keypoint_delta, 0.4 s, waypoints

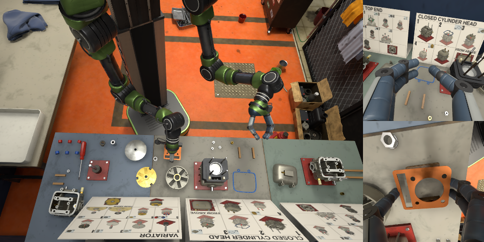R -2 1054 298, 1 100 2, 5 -2 100, 90, tips 0 -53 146, 12 53 146, -12 53 147. L 378 819 302, 11 41 -90, -99 1 -12, 18, tips 0 18 146, 12 -17 147, -12 -17 146. Base. Camera 1080, 4 91 41, 100 -4 0

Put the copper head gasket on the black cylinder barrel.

R500508500501500516499500485t500505500i500497500m500497500 L500500500504500501495500500t500500500i500500500m500500500 B500500500
